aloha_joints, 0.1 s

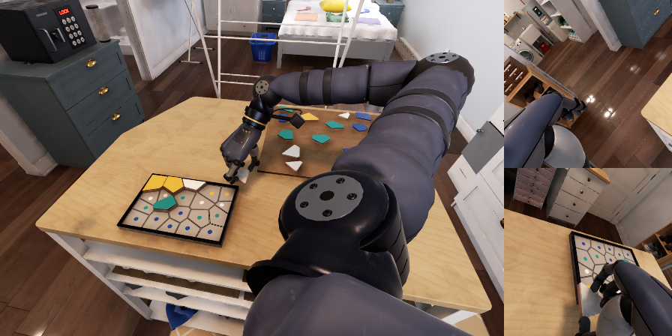R joints 61 107 -75 111 131 -66 -83, 316 -436 47, -1 0 -100, 26 97 0, 23, tips 16 20 106, 17 73 107, 6 45 62, -10 42 56, -22 42 51. L joints 94 12 -69 82 56 -97 63, 610 -9 232, 1 0 -100, -100 0 -1, 96, tips 15 12 123, 21 -106 124, 4 -106 125, -13 -107 122, -28 -104 102. Torso joints 635. Base. Head -61 44. Camera 90 -72 496, 35 -63 -70, -88 -48 0
[1.642, 0.201, -1.211, 1.438, 0.972, -1.696, 1.095, 1.00, 0.015, 0.012, 0.123, 0.021, -0.106, 0.124, 0.004, -0.106, 0.125, -0.013, -0.107, 0.122, -0.028, -0.104, 0.102, 1.064, 1.865, -1.313, 1.939, 2.290, -1.158, -1.452, 0.24, 0.016, 0.020, 0.106, 0.017, 0.073, 0.107, 0.006, 0.045, 0.062, -0.010, 0.042, 0.056, -0.022, 0.042, 0.051, 0.635, 0.000, 0.000, 0.000, -1.067, 0.772]

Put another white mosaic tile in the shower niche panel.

[1.642, 0.202, -1.210, 1.438, 0.972, -1.695, 1.095, 1.00, 0.015, 0.012, 0.123, 0.021, -0.106, 0.124, 0.004, -0.106, 0.125, -0.013, -0.107, 0.122, -0.028, -0.104, 0.102, 1.059, 1.675, -1.221, 1.901, 2.206, -1.190, -1.332, 0.08, 0.016, 0.026, 0.105, 0.018, 0.066, 0.105, 0.006, 0.044, 0.063, -0.011, 0.042, 0.057, -0.021, 0.041, 0.051, 0.635, 0.000, 0.000, 0.000, -1.065, 0.772]
